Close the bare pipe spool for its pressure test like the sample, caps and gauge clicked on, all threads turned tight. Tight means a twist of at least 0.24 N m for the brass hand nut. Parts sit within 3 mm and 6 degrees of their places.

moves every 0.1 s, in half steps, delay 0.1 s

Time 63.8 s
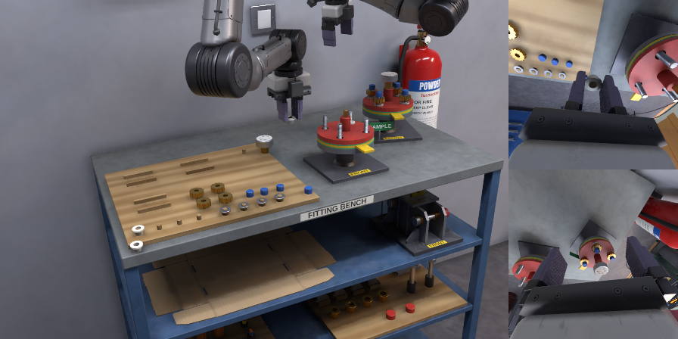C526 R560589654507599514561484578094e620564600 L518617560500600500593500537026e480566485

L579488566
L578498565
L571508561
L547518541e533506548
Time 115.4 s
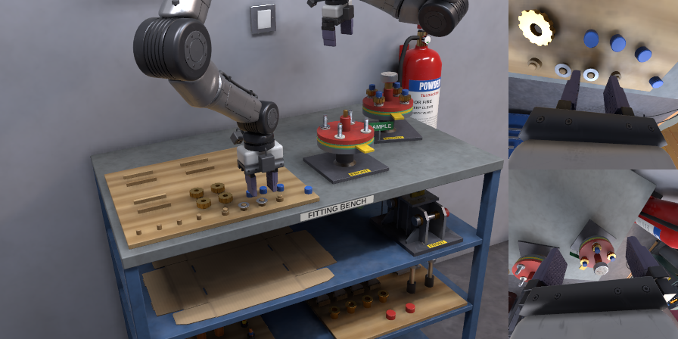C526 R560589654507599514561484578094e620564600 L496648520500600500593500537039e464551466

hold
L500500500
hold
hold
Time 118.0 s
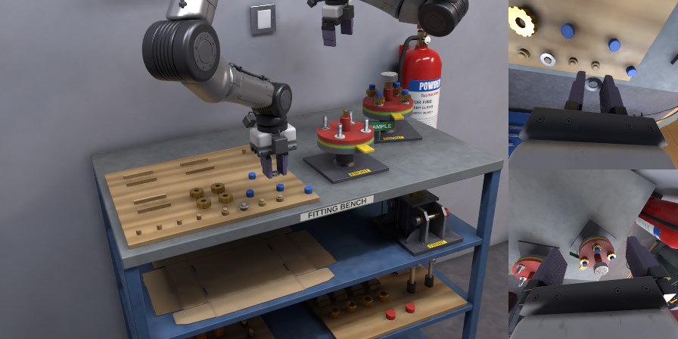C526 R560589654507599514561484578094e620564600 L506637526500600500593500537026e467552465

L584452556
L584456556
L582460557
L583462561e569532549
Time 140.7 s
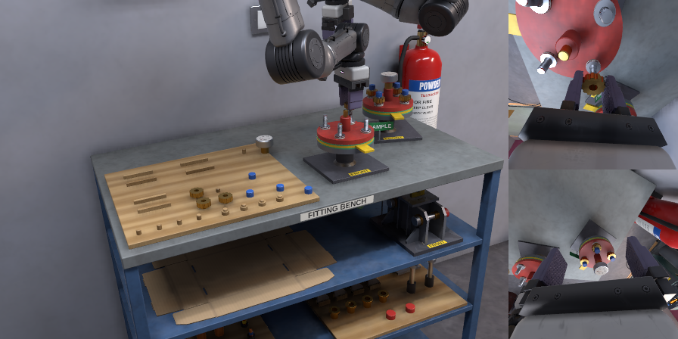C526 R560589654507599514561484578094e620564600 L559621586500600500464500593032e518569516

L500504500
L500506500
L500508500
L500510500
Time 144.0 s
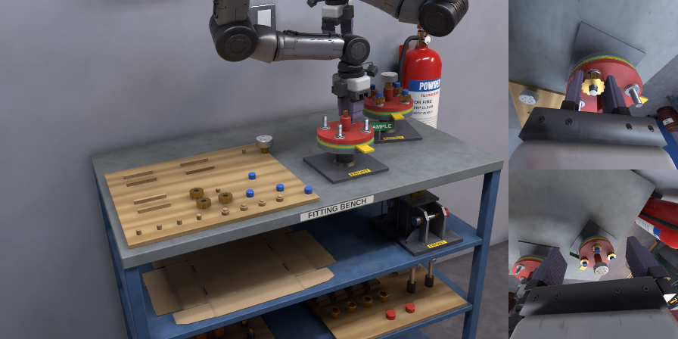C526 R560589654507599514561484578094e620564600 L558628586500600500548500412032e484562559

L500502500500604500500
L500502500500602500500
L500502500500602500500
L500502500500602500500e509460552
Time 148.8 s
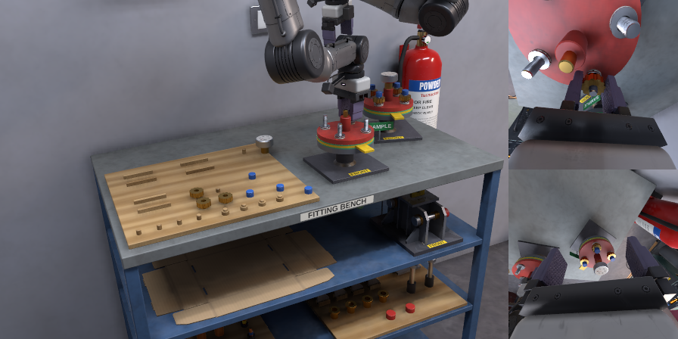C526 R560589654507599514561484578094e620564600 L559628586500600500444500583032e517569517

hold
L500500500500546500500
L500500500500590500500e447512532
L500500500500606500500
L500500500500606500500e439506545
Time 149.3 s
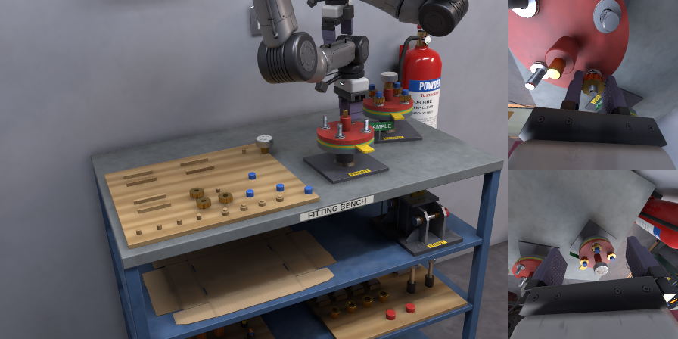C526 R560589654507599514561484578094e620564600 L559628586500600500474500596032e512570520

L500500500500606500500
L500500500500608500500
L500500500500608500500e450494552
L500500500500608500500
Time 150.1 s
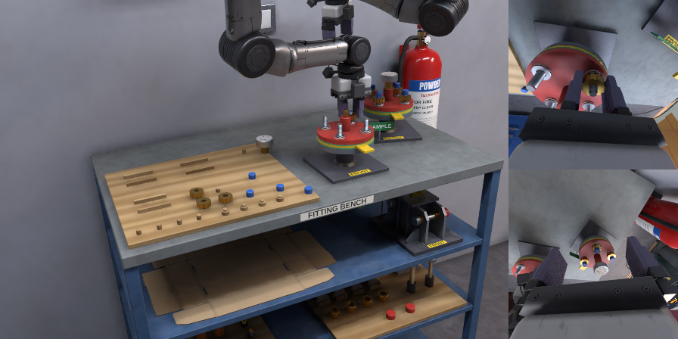C526 R560589654507599514561484578094e620564600 L558629586500600500598500522032e491568542

L500500500500606500500e474476561
L500500500500606500500
L500500500500608500500
L500500500500608500500
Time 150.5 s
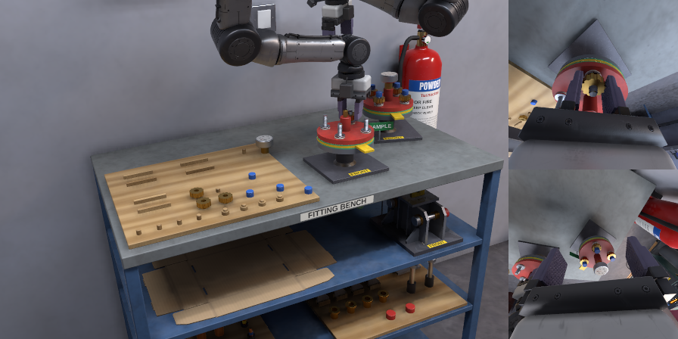C526 R560589654507599514561484578094e620564600 L558629586500600500584500445032e485564555

L500500500500606500500e490464560
L500500500499606498500
L500500500500606500500
L500500500500606500500
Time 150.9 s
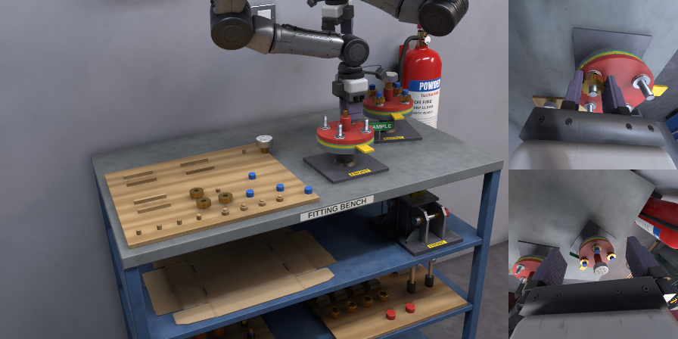C526 R560589654507599515561484578094e620564600 L558629586500600500519500402032e483556568

L500500500500606500500
L500500500500608500500
L500500500500608500500e509472535
L500500500500606500500e506486517
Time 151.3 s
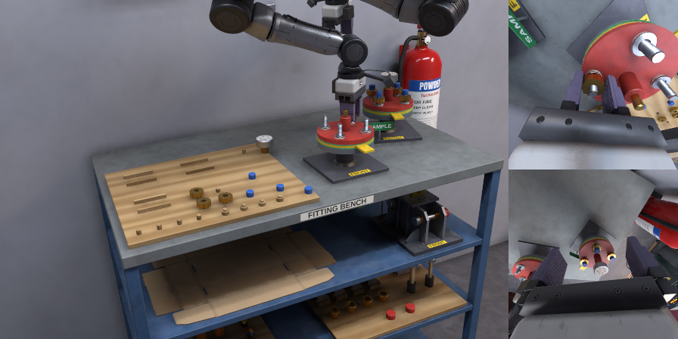C526 R560589654507599514561484578094e620564600 L558629586500600500442500419032e484549578

L500500500500606500500e503498501
L500500500500600500510e503496503
L500500500500562500509
L500500500500522500500
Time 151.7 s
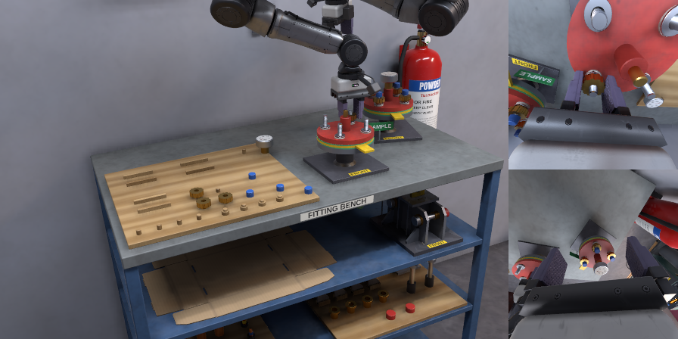C526 R560589654507599514561484578094e620564600 L558629586500600500401500484032e485546581

hold
L502500499500492500500
L502500499500456500500
L500500500500416500500
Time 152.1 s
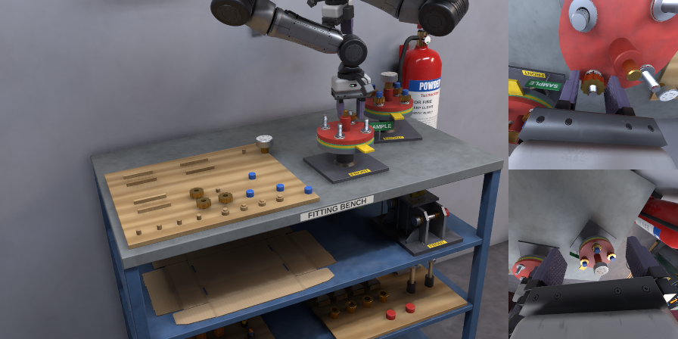C526 R560589654507599514561484578094e620564600 L558629586500600500400500491041e486546581

L499500498500398500500
L500500500500396500500
L500500500500396500500
L500500500500396500500
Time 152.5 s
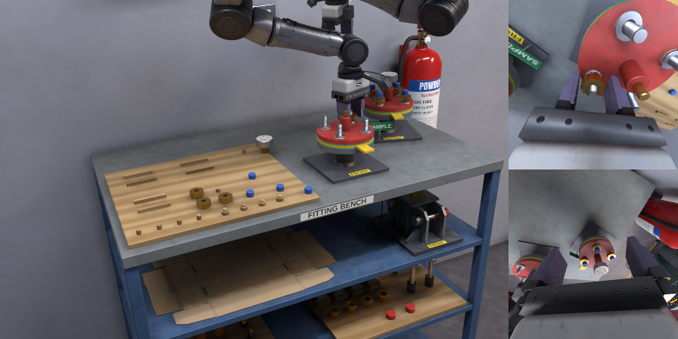C526 R560589654507599514561484578094e620564600 L559629586500600500429500429041e483554571

L500500500500396500500
L500502500501398502500
L500502500501398502500e513528449
L502500499500396500500
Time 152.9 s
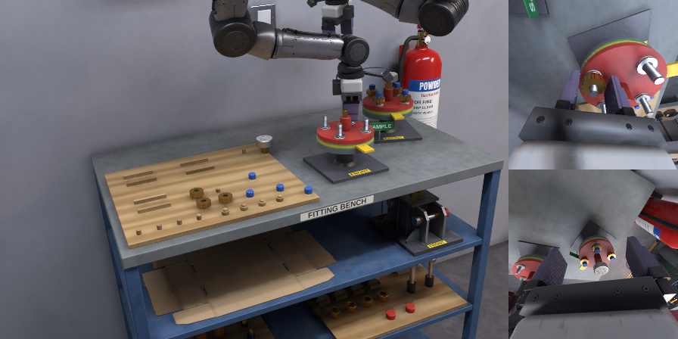C526 R560589654507599514561484578094e620564600 L558629586500600499490499400041e484561559

L500500500500396500500
L499500498500396500500
L500500500501396502500
L500500500501398502500e529516448
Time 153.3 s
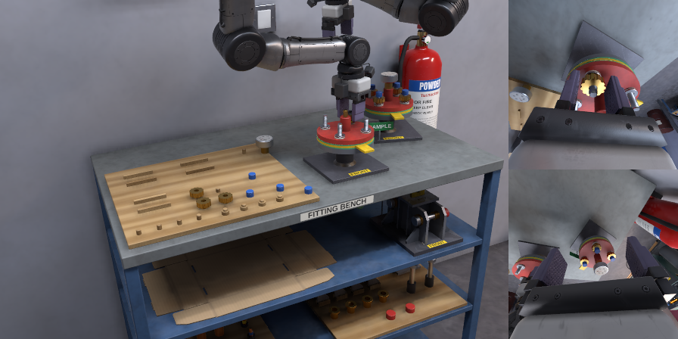C526 R560589654507599514561484578094e620564600 L559629586500600499571499429041e488567547

L502500499502398499500
L500500500502396499500
L500500500500396500500
L500500500500396500500e544506454
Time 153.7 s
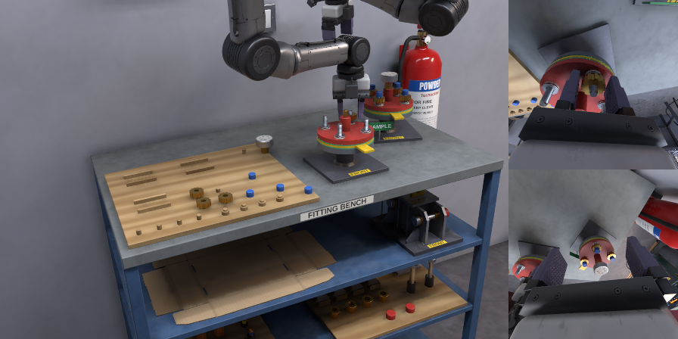C526 R560589654507599514561484578094e620564600 L558629586500600500600500500041e496570535

L500500500501398502500
L500500500501398502500
L502500499500396500500
L502500499500396500500e554494461
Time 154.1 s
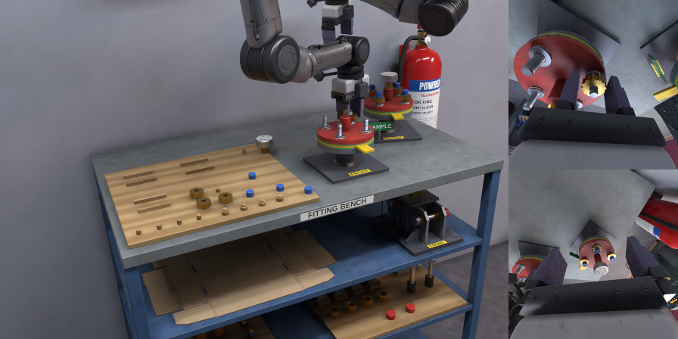C526 R560589654507599514561484578094e620564600 L558629586500600500571500570041e506571524

L500500500500396500500
L501500502501404502500e533494479
L502500499501440502500
L499498503501478502500e498500501
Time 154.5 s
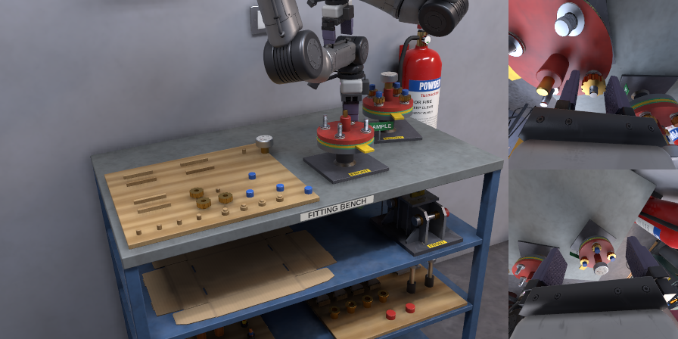C526 R560589654507599514561484578094e620564600 L559629586500600499503501600041e517569517

hold
L500500500502500499479
hold
hold
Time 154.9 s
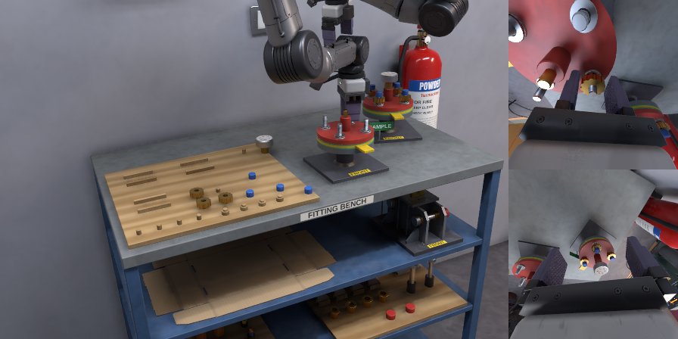C526 R560589654507599514561484578094e620564600 L558629586500600500492500600041e517569517

hold
hold
hold
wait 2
L500500500498544501500
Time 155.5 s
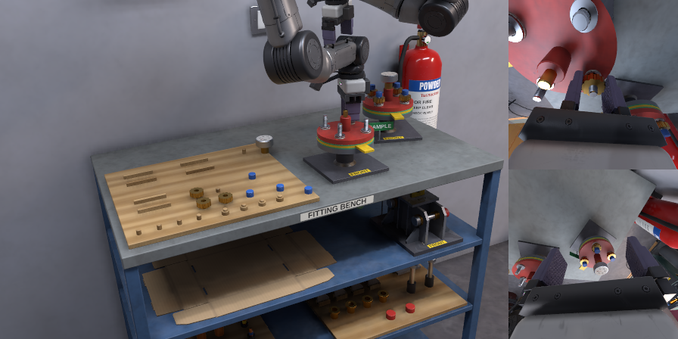C526 R560589654507599514561484578094e620564600 L559629586500600500492500600032e517569517

L500500500498588501500
L500500500500604500500e441508543
L500500500500604500500
L500500500498604501500
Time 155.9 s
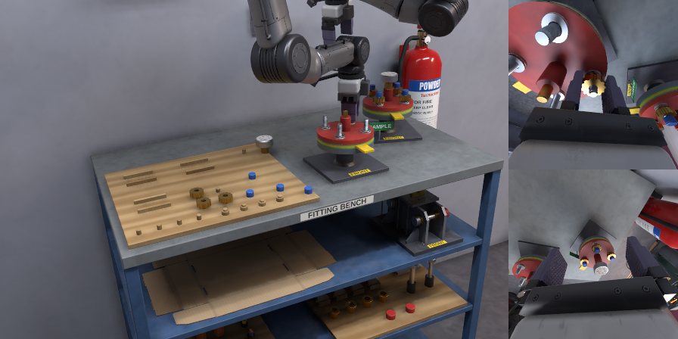C526 R560589654507599514561484578094e620564600 L559629586500600500543500590032e508571522

L500500500500606500500e448500553
L500500500500604500500
L500500500500604500500
L500500500500604500500
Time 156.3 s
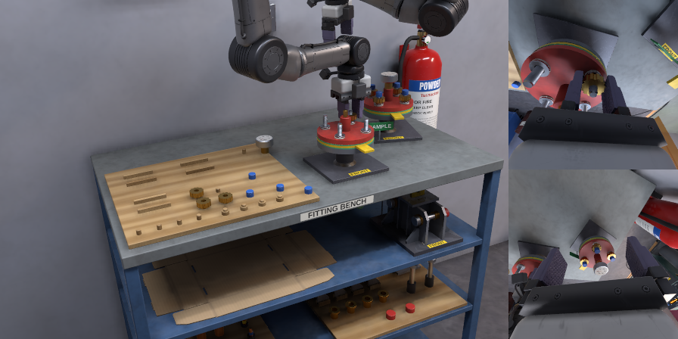C526 R560589654507599514561484578094e620564600 L558629586500600500594500533032e497571533

L500500500500604500500e463484559
L500500500500602500500
L500500500500604500500
L500500500500604500500
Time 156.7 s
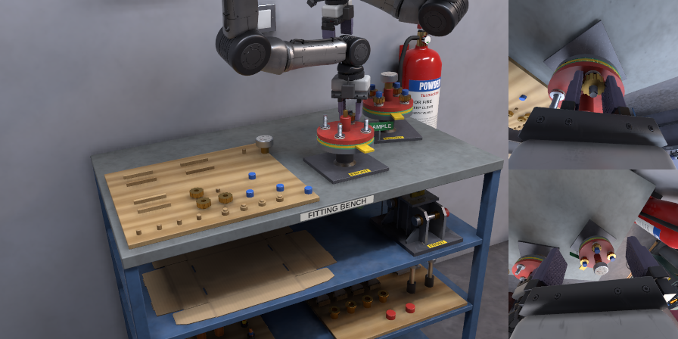C526 R560589654507599515561484578094e620564600 L558629586500600500590500457032e489567545

L500500500500604500500e478474560
L500500500500604500500
L500500500500604500500
L500500500500604500500
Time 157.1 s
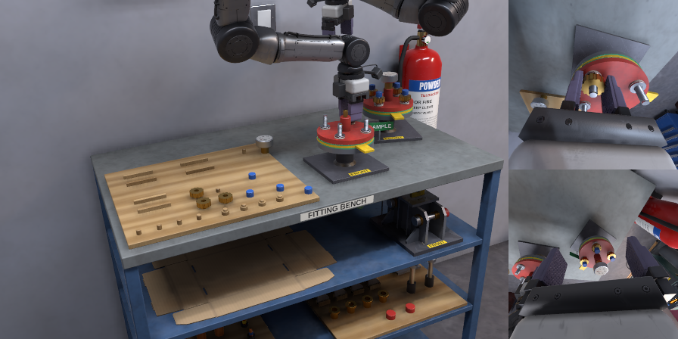C526 R560589654507599514561484578094e620564600 L558629586500600500542500409032e485562558

L500500500500604500500
L500500500500604500500
L500500500500604500500e502462556
L500500500500604500500
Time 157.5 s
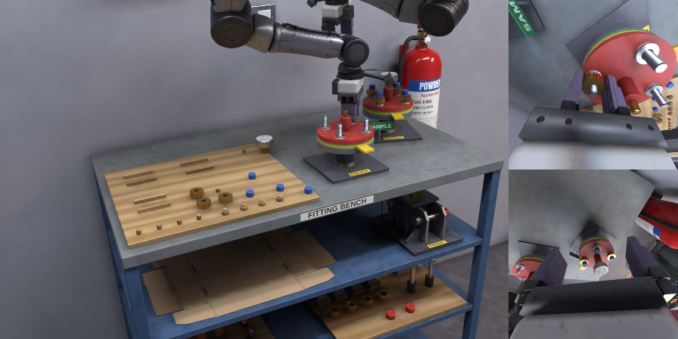C526 R560589654507599514561484578094e620564600 L558629586500600500457500410032e483555569

L500500500500604500500
L500500500500604500500e509472535
L500500500500596500510e507482521
L500500500500560500509
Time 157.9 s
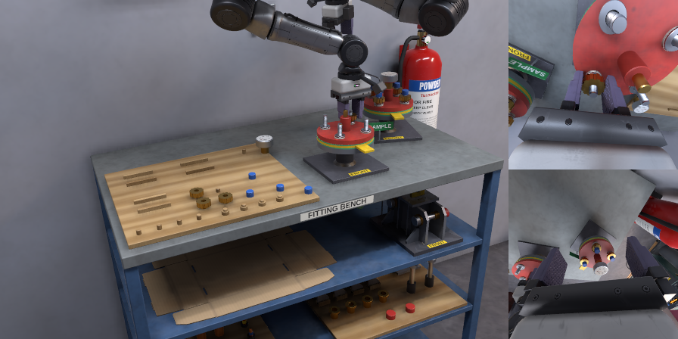C526 R560589654507599514561484578094e620564600 L558629586500600499406500467032e485548579

hold
L500500500500504500500
hold
hold
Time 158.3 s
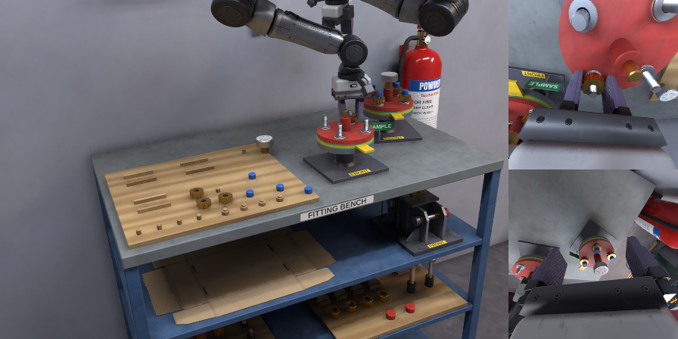C526 R560589654507599514561484578094e620564600 L558629586500600500400500493038e486546581

L502500499500492500500
L502500499500456500500
L500500500500416500500
L499500498500398500500
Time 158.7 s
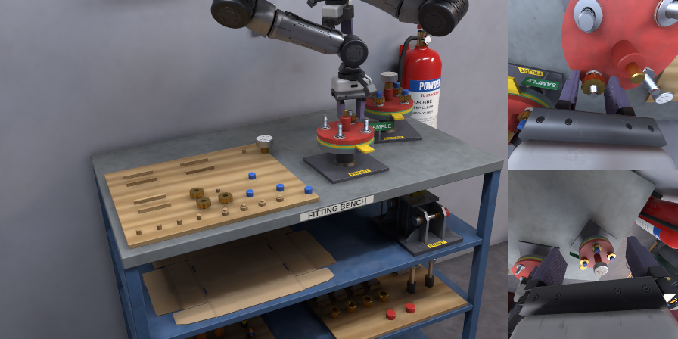C526 R560589654507599514561484578094e620564600 L559629586500600500402500480041e485548579

L499500498500396500500
L500500500502398499500
L500500500502398499500
L500502500500396500500
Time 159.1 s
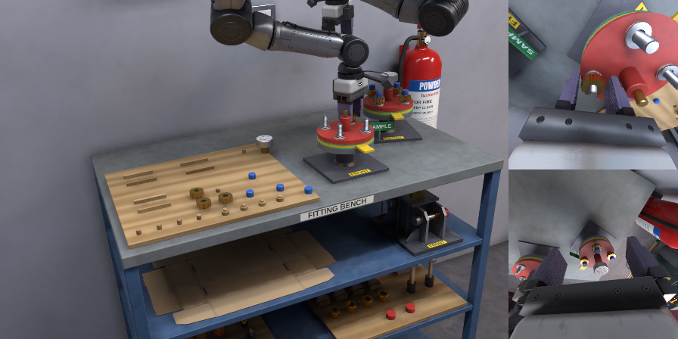C526 R560589654507599514561484578094e620564600 L558629586500600500444500417041e483556568

L500502500500396500500e511530450
L500500500500396500500
L500500500500396500500
L500500500501396502500
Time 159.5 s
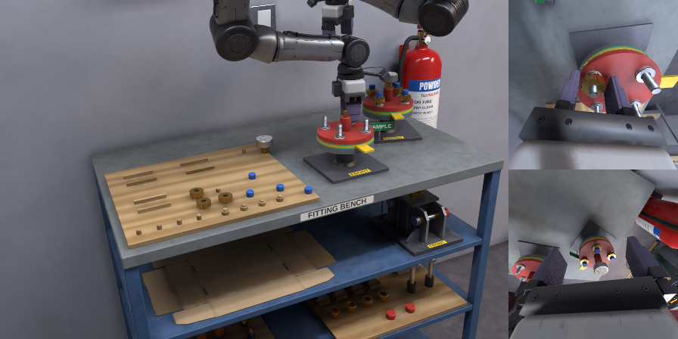C526 R560589654507599514561484578094e620564600 L558629586501600500519500402041e485563556

L500500500501398502500
L502500499500398500500e527518447
L500500500500396500500
L500500500500396500500
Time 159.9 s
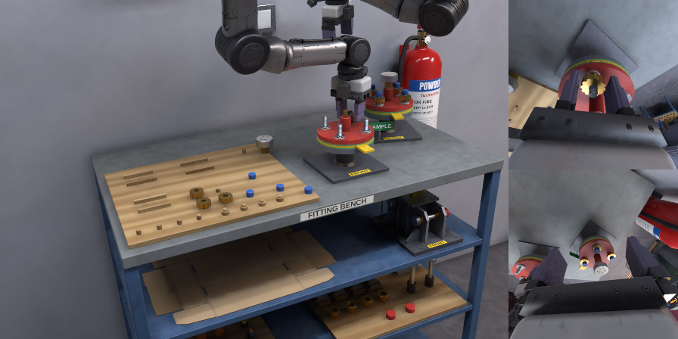C526 R560589654507599514561484578094e620564600 L558629586500600499583500444041e490568544

L502500499500398500500
L502500499500398500500e539510451
L500500500501396502500
L500500500501396502500
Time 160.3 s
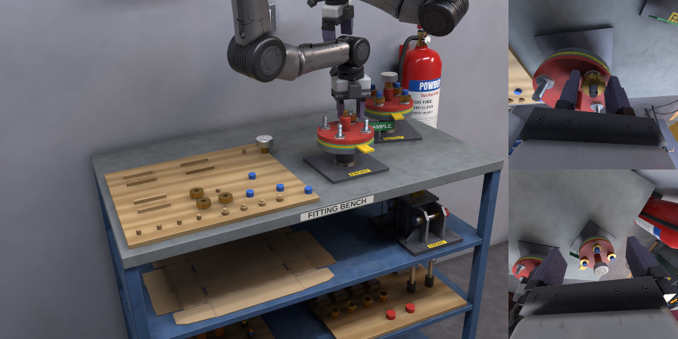C526 R560589654507599514561484578094e620564600 L559629586501600499598500519041e498571532

L502500499500398500500
L501500502500398500500e551494458
L498500501501398502500
L500500500501396502500e550490467
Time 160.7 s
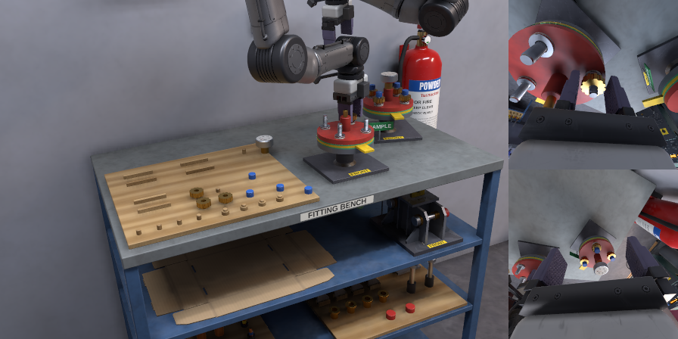C526 R560589654507599514561484578094e620564600 L558629586501600499556500583041e510571522

L502500499501402502500e529494480
L500500500501440502500
hold
L502500499502498499500
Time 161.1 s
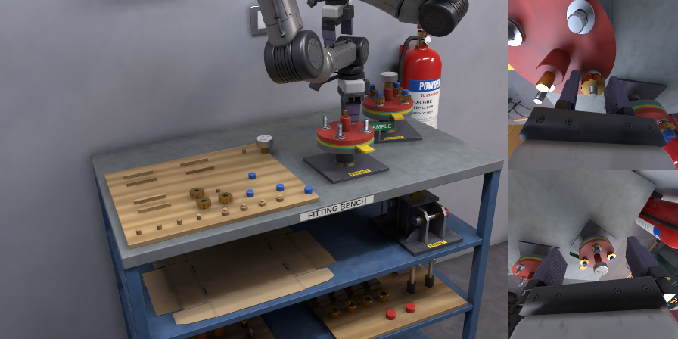C526 R560589654507599514561484578094e620564600 L558629586500600499494501600041e517569517

L501500502502500499479
hold
hold
hold
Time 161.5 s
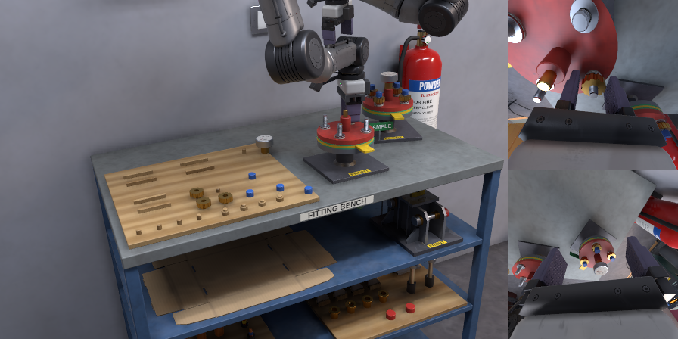C526 R560589654507599514561484578094e620564600 L559629586500600500493500600036e517569517

hold
hold
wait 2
L500498500500544500500
L500498500500588500500e446510535
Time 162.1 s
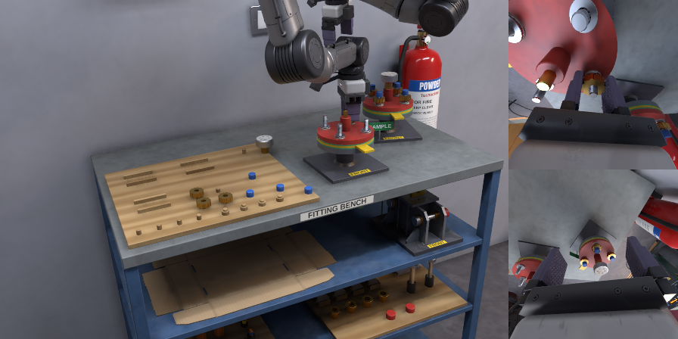C526 R560589654507599514561484578094e620564600 L559629586500600500493500600032e517569517

L500498500500602500500
L500500500500604500500
L500500500500604500500e446504547
L500500500500604500500
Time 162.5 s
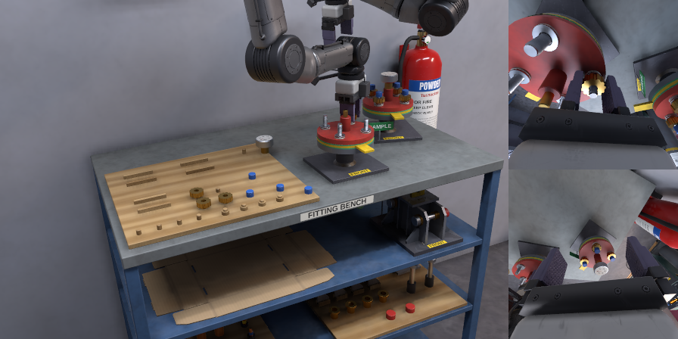C526 R560589654507599514561484578094e620564600 L559629586500600500559500580032e506571524

L500500500500604500500
L500500500500604500500
L500500500500602500500e458488556
L500500500500602500500
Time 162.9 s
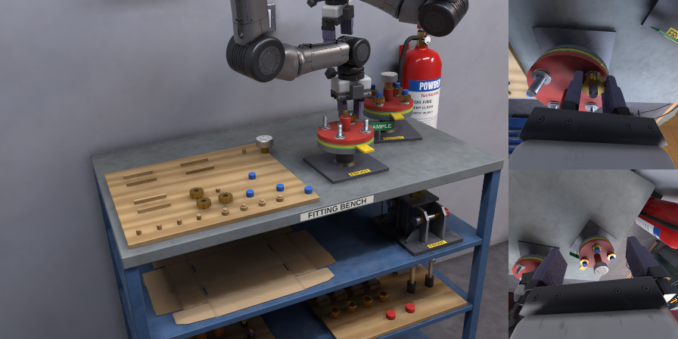C526 R560589654507599514561484578094e620564600 L558629586500600500599500515032e496570535

L500500500500604500500
L500500500500602500500
L500500500500604500500e473478559
L500500500500604500500
